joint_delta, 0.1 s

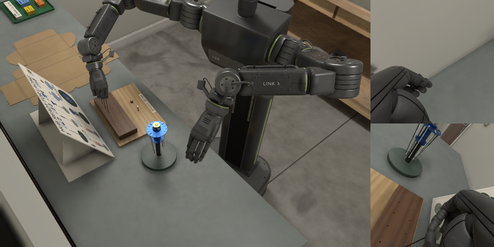R joints 105 86 -119 104 117 -50 -52, 441 -370 136, -1 0 -100, 56 83 0, 0, tips 14 33 91, 16 43 92, 5 37 62, -8 34 55, -18 33 50. L joints 130 43 -116 107 85 -67 64, 546 158 347, 0 0 -100, -100 0 0, 81, tips 13 10 103, 18 -89 104, 3 -90 105, -11 -90 102, -24 -88 86. Torso joints 785. Base. Camera 1061 493 1155, -52 -39 -76, -60 80 0

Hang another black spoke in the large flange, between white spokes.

R505500506501498491508500t501503497i501495497m500500497r500500497l500500498 B500500500
